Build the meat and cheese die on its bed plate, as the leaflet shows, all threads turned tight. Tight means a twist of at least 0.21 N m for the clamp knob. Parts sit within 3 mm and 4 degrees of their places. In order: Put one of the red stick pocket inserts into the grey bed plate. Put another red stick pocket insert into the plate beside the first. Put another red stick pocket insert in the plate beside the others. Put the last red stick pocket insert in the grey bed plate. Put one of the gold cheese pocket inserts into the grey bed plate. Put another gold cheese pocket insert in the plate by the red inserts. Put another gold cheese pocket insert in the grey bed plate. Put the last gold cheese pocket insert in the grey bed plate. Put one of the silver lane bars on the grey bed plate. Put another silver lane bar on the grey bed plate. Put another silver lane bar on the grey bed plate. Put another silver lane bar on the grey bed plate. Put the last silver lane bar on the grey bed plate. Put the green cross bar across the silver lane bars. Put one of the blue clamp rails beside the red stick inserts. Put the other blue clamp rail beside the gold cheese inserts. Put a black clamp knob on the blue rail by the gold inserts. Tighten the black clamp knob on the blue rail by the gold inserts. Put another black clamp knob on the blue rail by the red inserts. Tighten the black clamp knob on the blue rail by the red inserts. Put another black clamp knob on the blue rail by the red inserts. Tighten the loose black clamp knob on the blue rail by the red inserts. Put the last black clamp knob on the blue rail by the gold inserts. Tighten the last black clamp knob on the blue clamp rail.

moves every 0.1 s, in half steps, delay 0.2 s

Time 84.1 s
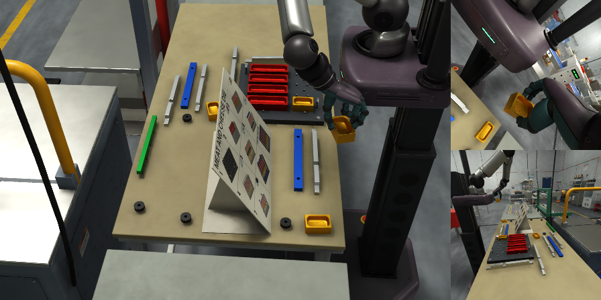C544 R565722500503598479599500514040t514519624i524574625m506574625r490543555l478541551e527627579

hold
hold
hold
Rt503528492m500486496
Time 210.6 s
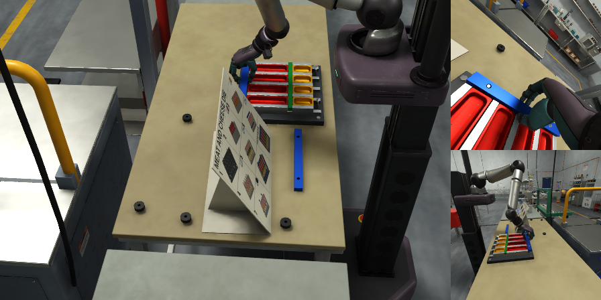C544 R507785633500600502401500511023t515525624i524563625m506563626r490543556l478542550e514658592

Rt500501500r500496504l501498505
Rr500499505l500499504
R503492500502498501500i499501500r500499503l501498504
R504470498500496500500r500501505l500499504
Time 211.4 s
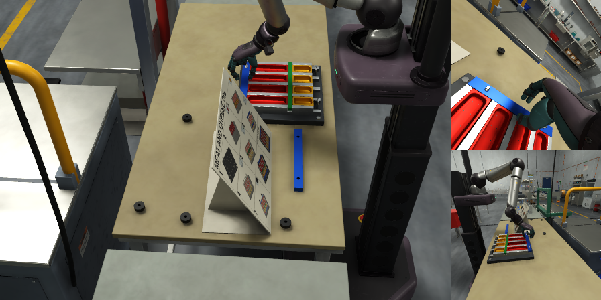C544 R508780633500600502400500507031t515524624i524570625m506570626r490541564l479539558e515655592

R526492470500452500500r500499501
R525498469500452500500r500499501
R525500469500452500500
R525498469500452500500e494516495
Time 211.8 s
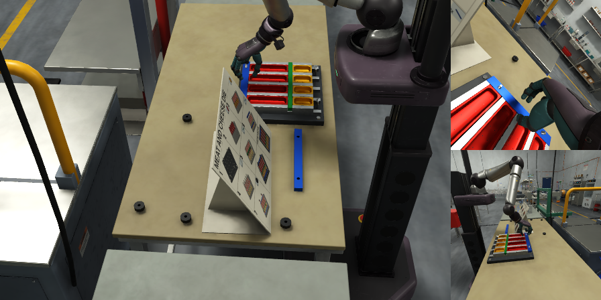C544 R511776628500600503402500482034t515522624i524571625m506571626r490541565l479539560e516652591

R526500467498450499500
R526500467498452499500
R525500469500452500500
R525500469500452500500
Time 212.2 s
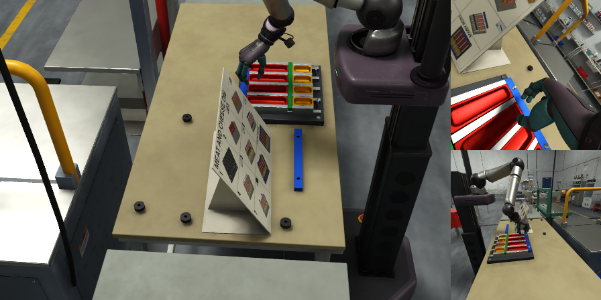C544 R515776622499600502411500455034t515522624i524571625m506571626r490540566l479539560e515655591

R525500469500452500500
R525500469498452499500
R525498469498452499500
R526498467500452500500
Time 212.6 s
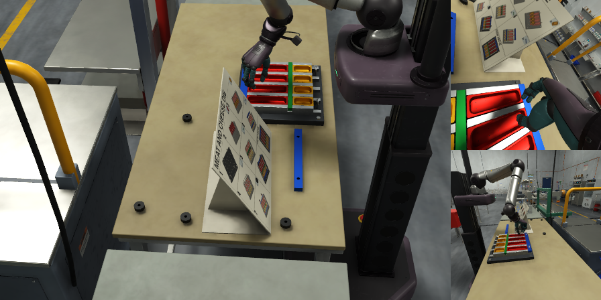C544 R519776617498600502427500431034t515522624i524571625m506571626r490540566l479539560e514656589

R528498468500452500500
R525500469500452500500
R525500469500450500500e488512468
R525500469500450500500e486512461
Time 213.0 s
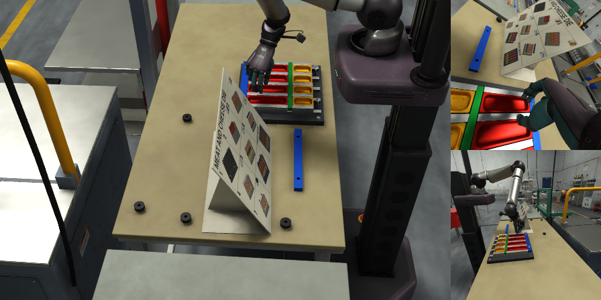C544 R523776612498600502450501414034t515522624i524571625m506571626r490540566l479539560e512658586

R525500469500452500500
R525500469498452499500
R525500469500452497500
R525498469501452498500
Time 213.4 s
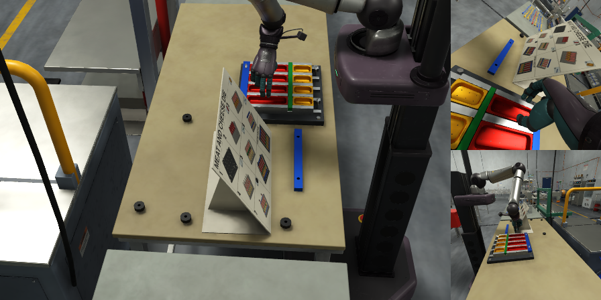C544 R527777606498600501476501403034t515522624i524571625m506571626r490540566l479539560e510660580

R525498469501452498500
R525498469500452500500
R525500469500452500500
R525500469500452500500
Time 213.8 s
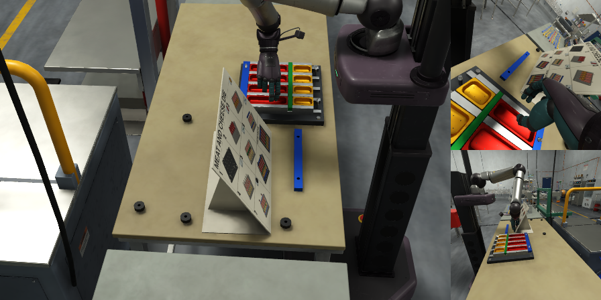C544 R531776601498600501505501400034t515522624i524571625m506571626r490540566l479539560e509660573

R525500469500452500500
R525500469498452499500
R525500469501452498500
R526500464501452498500
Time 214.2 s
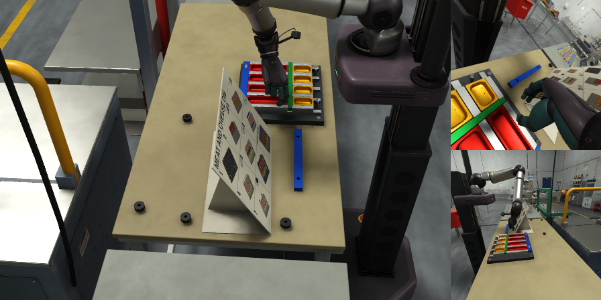C544 R535777596498600500533501406034t515522624i524571625m506571626r490540566l479539560e508660565

R526500459501452498500
R524498449498452499500
R522498439500452500500e515494407
R521500428500452500500
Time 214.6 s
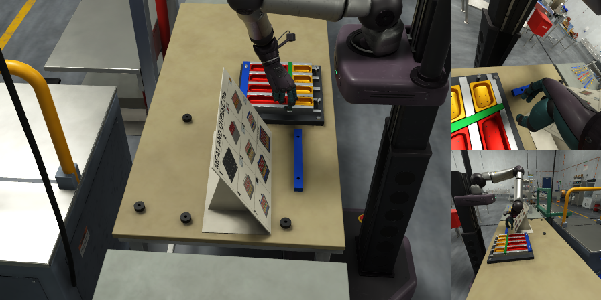C544 R539777589499600501558501419034t515522624i524571625m506571626r490540566l479539560e508660554

R520500419501452498500
R520500414501452498500
R519500412501450498500
R520500411500452500500
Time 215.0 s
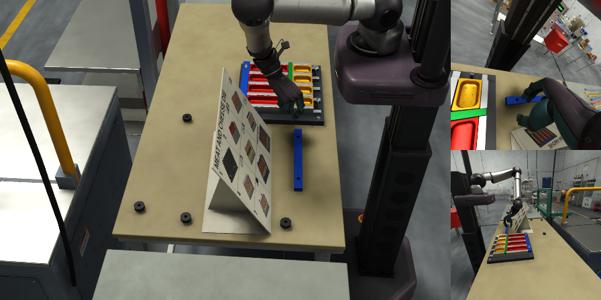C544 R542777577499600500579501439034t515522624i524571625m506571626r490540566l479539560e511658537

R519500412500452500500
R520500411500452500500
R517506414500452500500
R518526422501456498500
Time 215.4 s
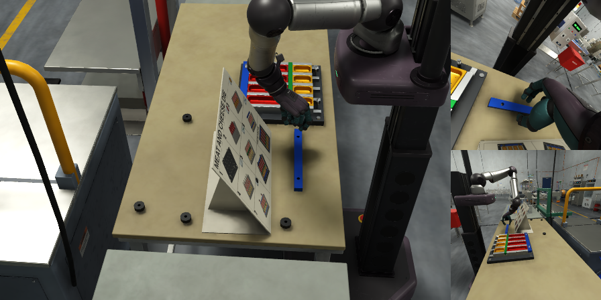C544 R545777561499600500593501464034t515522624i524571625m506571626r490540566l479539560e520654519

R515542438501466498500
R510552461498478499500
R505546483
R503528497
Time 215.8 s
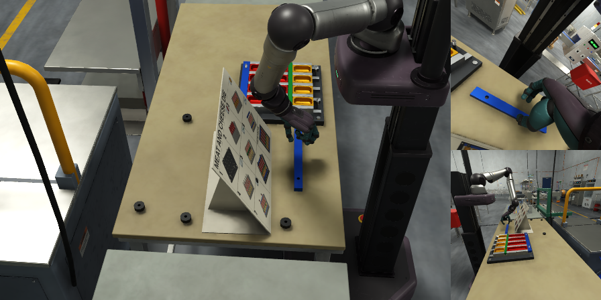C544 R548781548499600501599501488034t515522624i524571625m506571626r490540566l479539560e530654504

R503512500
hold
hold
hold
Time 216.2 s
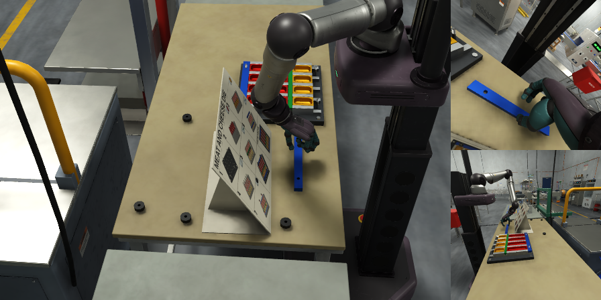C544 R548786547500600500600500490034t515522624i524571625m506571626r490540566l479539560e530659503

R500512503
R499528504
R500542506
R502546504
R503542503500500500500
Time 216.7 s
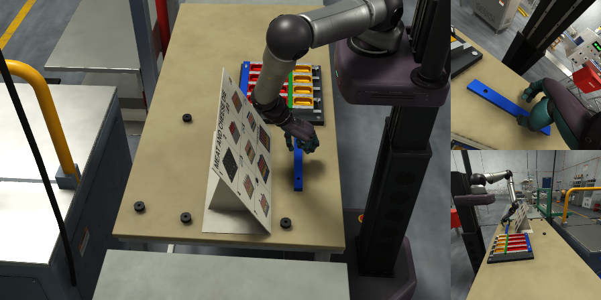C544 R548788547500600500600500490034t515522624i524571625m506571626r490540566l479539560e529661503

R502534501
R502520501
hold
hold
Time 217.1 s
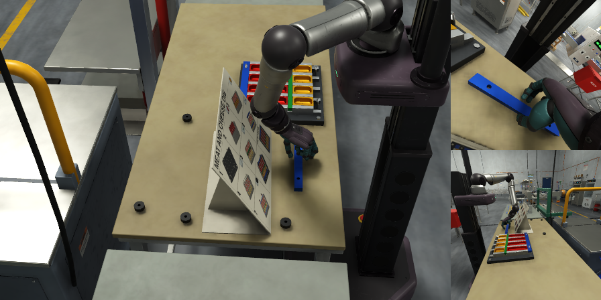C544 R548796547500600500600500490034t515522624i524571625m506571626r490540566l479539560e527668504

R502500501t500505500i500496500m500494500
hold
Rt500505500i500496500m500494499
Rt500504500i500495500m500494499
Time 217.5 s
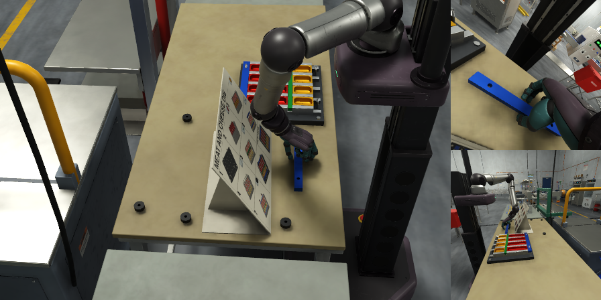C544 R548797547500600500600500490032t515523624i524570625m506570626r490540566l479539560e527669504

Rt500502500m500494500
Rt500499500i500495500m500499500
Rt501505499i500499500m500498499
Rt501515496i499496499m500495497r500500498l500501498
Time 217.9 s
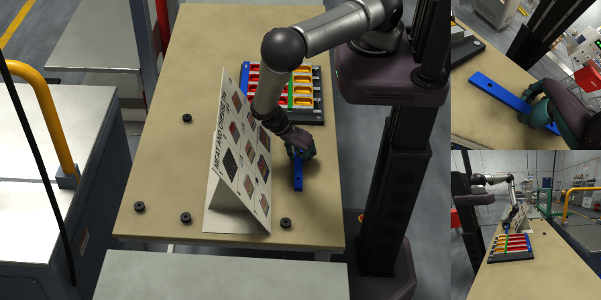C544 R548797547500600500600500490022t515527625i524565625m506564626r490540566l479539560e527669504

Rt502524493i499492497m499490496r500500497l501500497
Rt502524492i499490496m499489495l501501497
R503496503i499489496m499488495r500500497l501501497
R502478501t502523492r500500497
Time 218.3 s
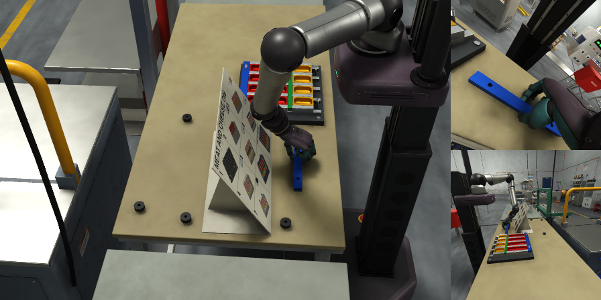C544 R548797547500600500600500490020t515529624i524564625m506564625r490540564l479539557e527669504

R502454501l500500498
R502422501r500500497l500500498
R505398507e533416487
R512394529r500501497l500501498e528414495
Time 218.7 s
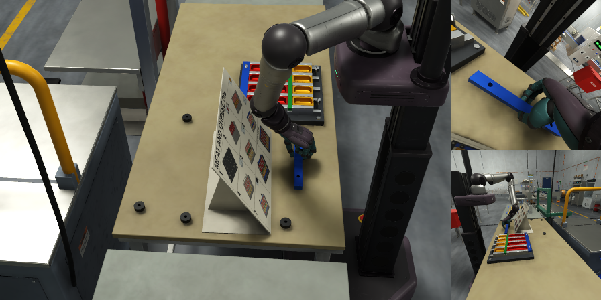C544 R548793547500600500600500490019t515529624i524564625m506564625r490540561l479540555e527666504

R521406555e511432515
R528438589
R534468610r499501498l500501498
R539488622
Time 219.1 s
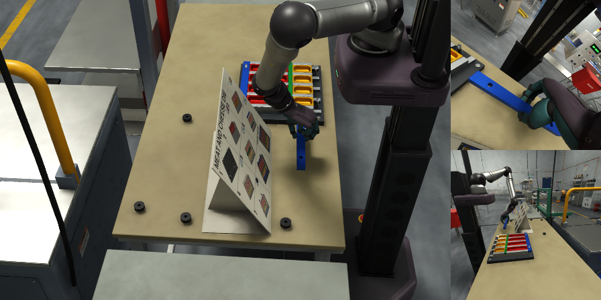C544 R550776553499600500600501490019t515529624i524564625m506564625r490541558l479541552e531652504

R539496625
R539498625i498489497r500502499
R541498626
R541498626
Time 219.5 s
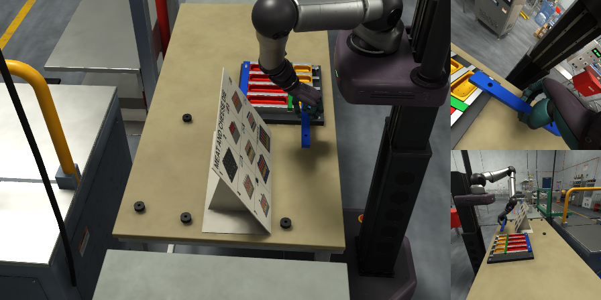C544 R555774573500600500599500490019t515529624i524564625m506564625r490542556l478542551e522654515

R541498626
R541498626
R541496626
R539496625
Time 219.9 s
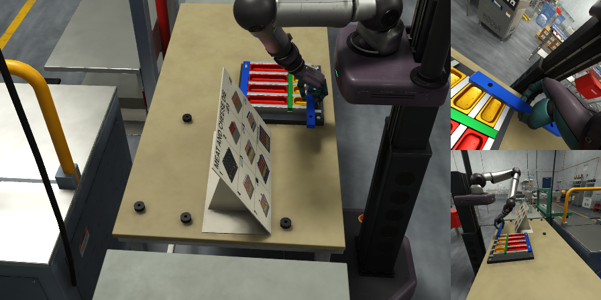C544 R562774594500600500599500490019t515529624i524564625m506564625r490543555l478542550e512660533

R538498624
R536502614
R532508597
R523518568
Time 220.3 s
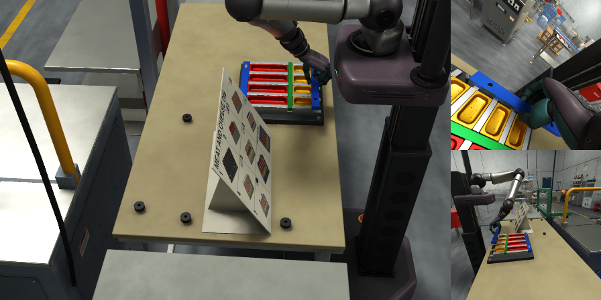C544 R568774615500600500599500490019t515529624i524564625m506564625r490543555l478542550e507665554

R514524542
R507520519
R505510507
hold
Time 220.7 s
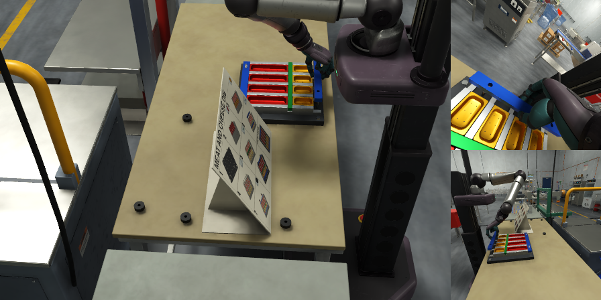C544 R571777627500600500600500490019t515529624i524564625m506564625r490543555l478542550e507670567

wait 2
R501500498
R501504498501498498500
R500508497
R500510500501498498500
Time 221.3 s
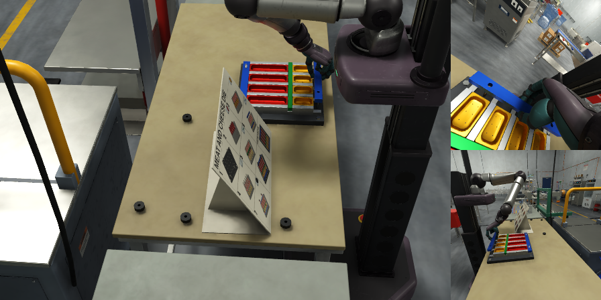C544 R572778627500600500600500490019t515529624i524564625m506564625r490543555l478542550e507672569

R500512500
R502512501
R503512500
R503512500
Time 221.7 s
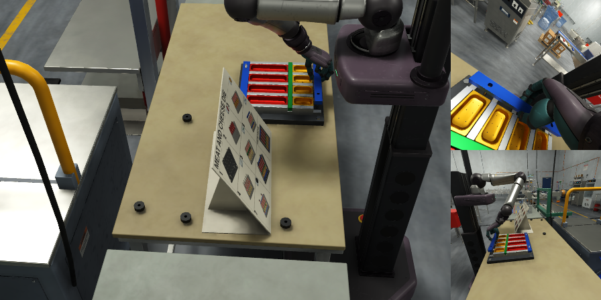C544 R571780627501600501600499491019t515529624i524564625m506564625r490543555l478542550e507674568

R503512500
R501512498
R501510498
R501510498
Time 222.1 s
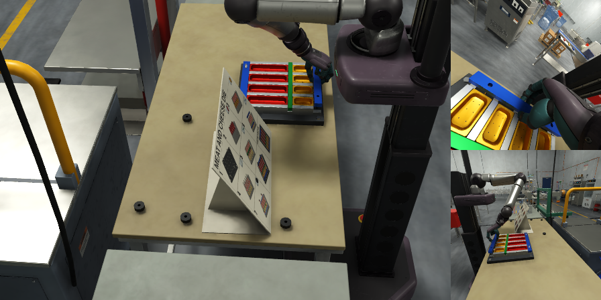C544 R571782627501600501600499491019t515529624i524564625m506564625r490543555l478542550e507676568

R502510501
R502512501
hold
R503498500
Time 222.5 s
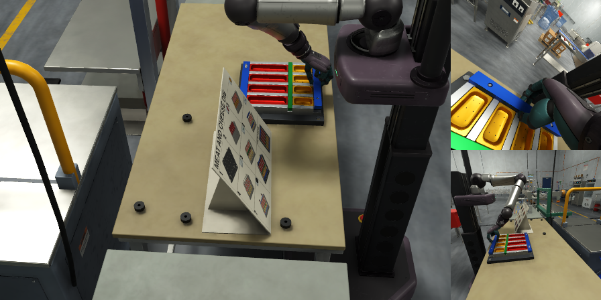C544 R571785627501600501600499491019t515529624i524564625m506564625r490543555l478542550e507677569

hold
hold
hold
hold
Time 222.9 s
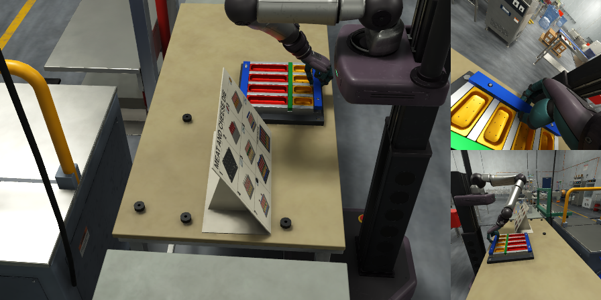C544 R571785627500600501600500491019t515529624i524564625m506564625r490543555l478542550e507677569

hold
Rt501515496i499492498m500492497
Rt500503499i500498499m500498499
Rt500498500i500502500m500501500
Rt500497500i500504500m500504500
R500500500t500497500i500504500m500504500
Rr500498502l500499502
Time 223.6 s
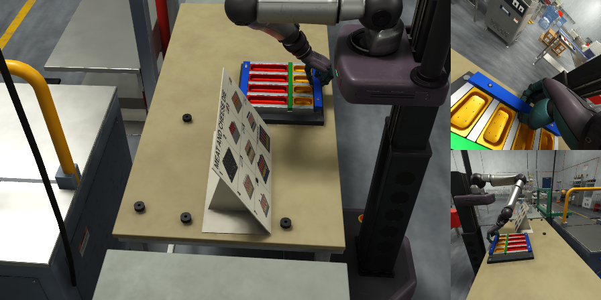C544 R572785627501600501600499491023t515527624i524565625m506565626r490543555l478542550e507677569

Rr500499504l500499503
R503500500r500499503l501498506
R503494500r500499502
R503472500r500500502l501499503
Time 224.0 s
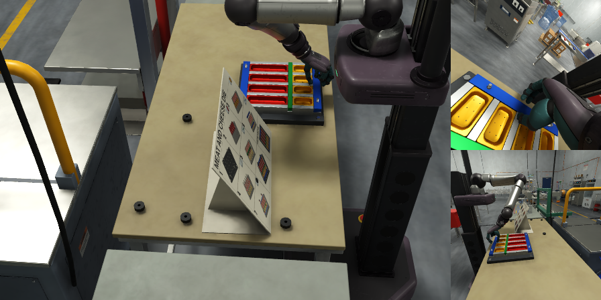C544 R571785627501600501600499491028t515525624i524569625m506569626r490542558l478541553e507677569

R503452500r500500502l500500502
R501442498r500500502l500500502
R501448498r500500502
Rr500500502
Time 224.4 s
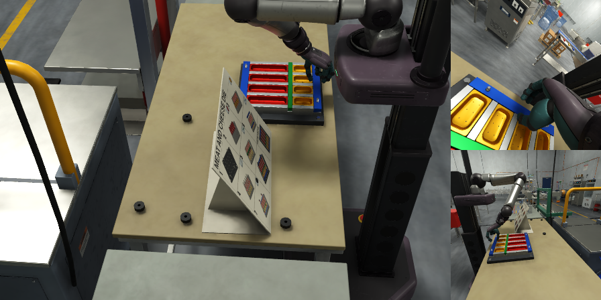C544 R571780627501600501600500491029t514525624i524569625m506569626r490542561l478540557e507674568

R503484500r500500502l500500501
Rr500500502
Rr500500502
hold
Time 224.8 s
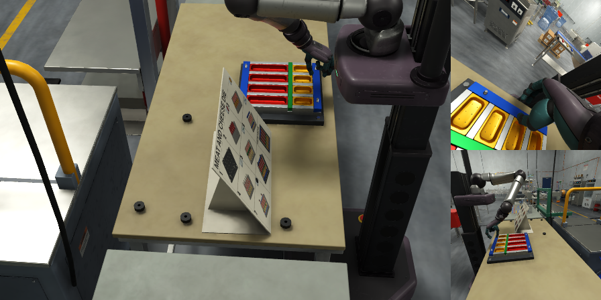C544 R571774627501600501600499491029t514525624i524569625m506569626r490541563l478540559e507670566

Rr500499501l501499501
Rt500498501i499503501m500498499
Rt500489502i498513502m499488490
Rt500476501i496526501m499476472
Rt501469499i494531498m500478460r500500501
Rt501473497i494523496m501488462
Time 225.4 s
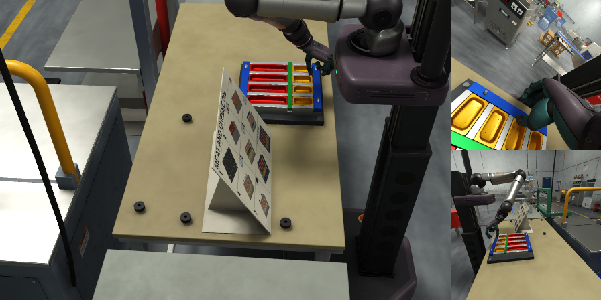C544 R571774627501600501600499491035t514519626i523577627m506561619r490541565l479539560e507670566

Ri495511497m501499479
Rm500500490
Ri499503499m500500496
hold
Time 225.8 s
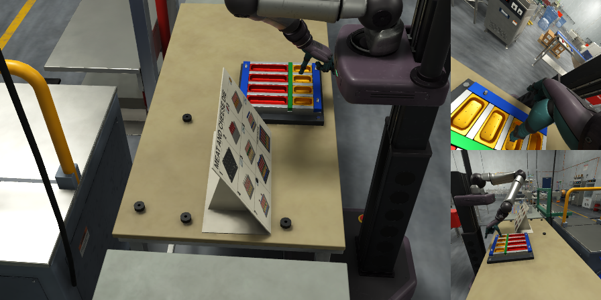C544 R571774627501600501600499491070t515489623i516603625m506544577r490540566l479539560e507670566

Rt500504501i500498501
R498500485500502500500t500517502i500489502
R492500464500508500500t500516501i500489501
R483500432500514500500t500512500i500487500
R477500405500522500500t500509500i500489500
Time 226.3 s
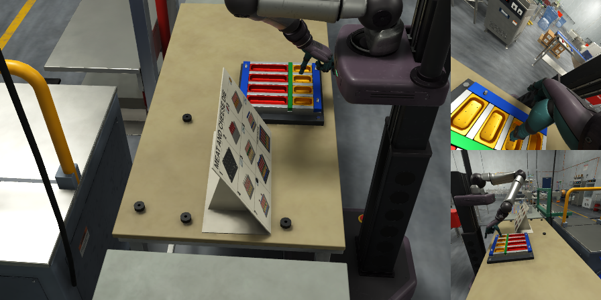C544 R571774627501600501600499491064t515493624i515601625m506543574r490540566l479539560e507670566

R471500384500526500500t500514500i500487500
R468498373499530502500t500514500i500487500
R468498370499530502500i500488500
R466498369499530502500t500502500i500496500l500501499
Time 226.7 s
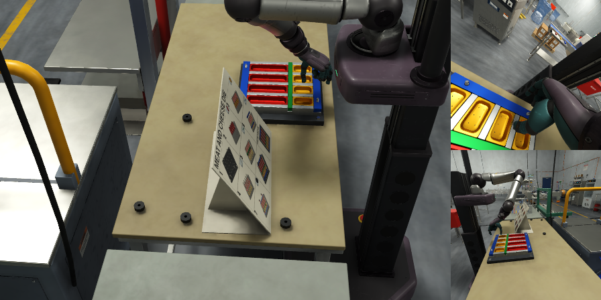C544 R567775613501600501598499480039t515510625i515585626m506543574r490540566l479539560e507667555

R468500370498530499500t500497500i500499500
R468500370497530500500t500501500i500497500
R469500369497530500500t500511498i501487498m500500498r500500498l500500499
R468500370499530502500t500502500i500498500m500501500r500499500l500500501
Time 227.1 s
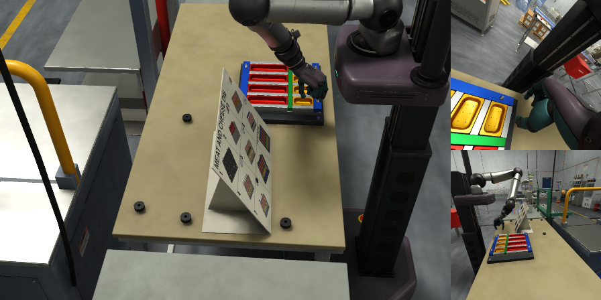C544 R561774590501600501593500463027t515518625i515576625m506543574r490541566l479539559e510660540

R468500370499530502500t499500500m500500501
R468498370499530502500r500500501e540462437
R468498370497530500500t500499500
R466498372499530502500
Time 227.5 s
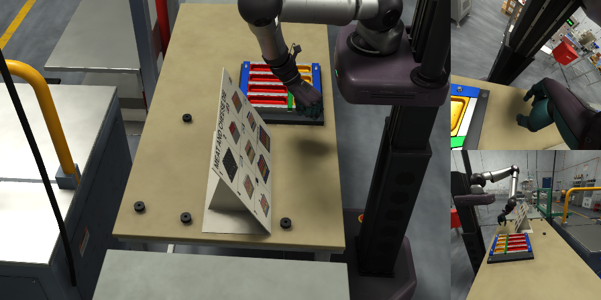C544 R555775568501600501585500448021t515521624i516571625m506544574r490540566l479539560e516653528

R466500372499530502500
R468500370499530502500
R468500370497530500500
R468498370497530500500
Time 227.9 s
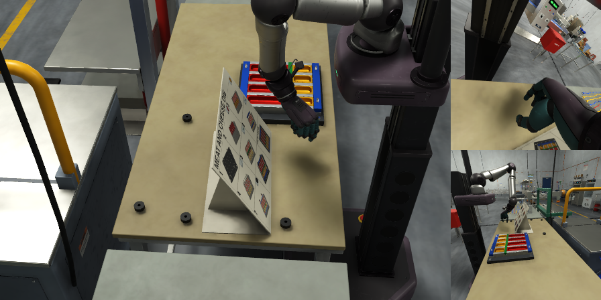C544 R550774545501600501575500433023t515520624i516573625m506543575r490540566l479539560e523646519

R466498372499530502500e542474462
R468498370499530502500
R468498370499530502500
R468498370499530502500
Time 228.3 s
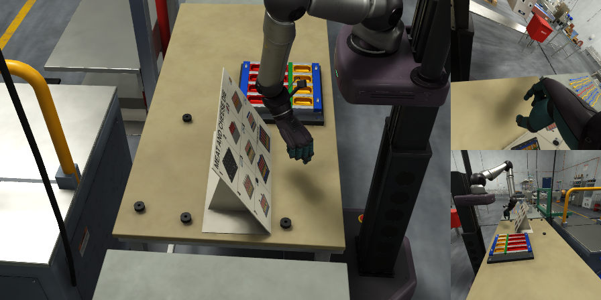C544 R544775523501600500562500421023t515520624i516573625m506543575r490540566l479539560e530641512

R466498372499530502500
R466502372499528502500
R472520387499526502500e522518466
R479546409499520502500
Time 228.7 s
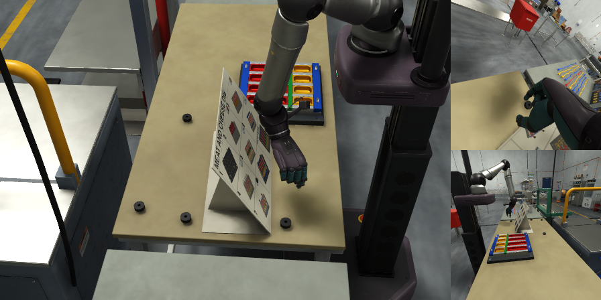C544 R538775500500600501547500412023t515520624i516573625m506543575r490540566l479539560e536638507

R488560444499514502500
R494560473
R498540493
R502520501
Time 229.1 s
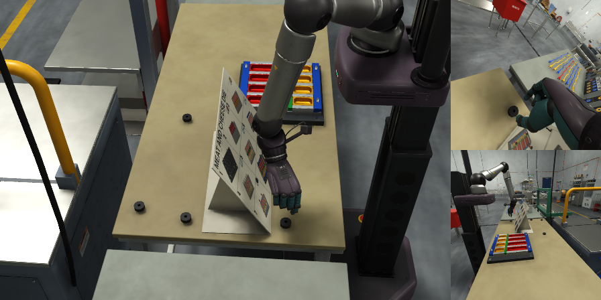C544 R533781483500600500535500406023t515520624i516573625m506543575r490540566l479539560e538644501

hold
R503500503500500500500
R503500503
hold
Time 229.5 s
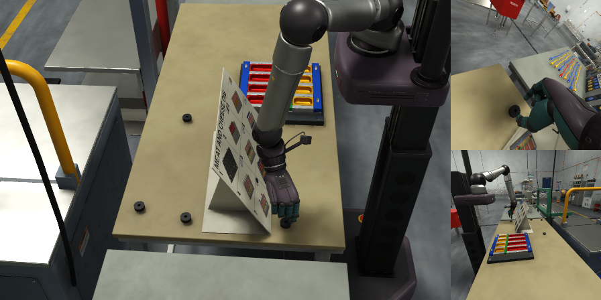C544 R533786482500600500534500406023t515520624i516573625m506543575r490540566l479539560e536648500

R503504503
R502514504
R500528506
R500540506500498500500
R500546506
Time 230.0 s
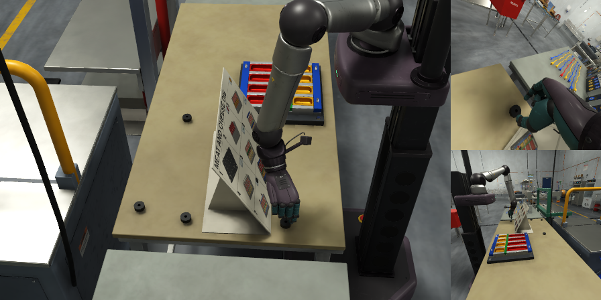C544 R533787482500600500534500406023t515520624i516573625m506543575r490540566l479539560e536649500

R502542504
R502532501
R502518501
hold
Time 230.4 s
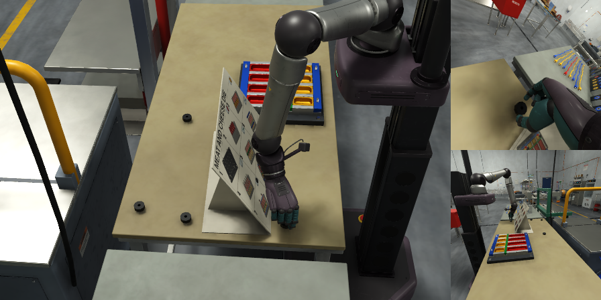C544 R533794483500600500535500406023t515520624i516573625m506543575r490540566l479539560e534656500

hold
R503500503t500505500i499495500
hold
Rt500505500i500495500
